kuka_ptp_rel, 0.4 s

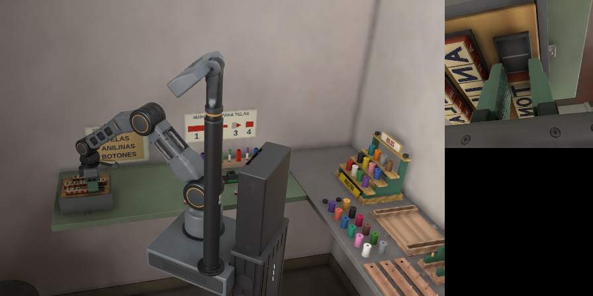R joints -1 38 89 0 53 139, 570 9 99, -1 1 -100, -66 75 1, 23. Torso joints 525. Base. Camera -564 1139 1095, 39 -79 -47, -89 -45 3

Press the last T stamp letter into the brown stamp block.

PTP_REL {A1 0.01, A2 0.42, A3 0.08, A4 0.07, A5 -0.54, A6 -0.05}
GRIP(38.1)
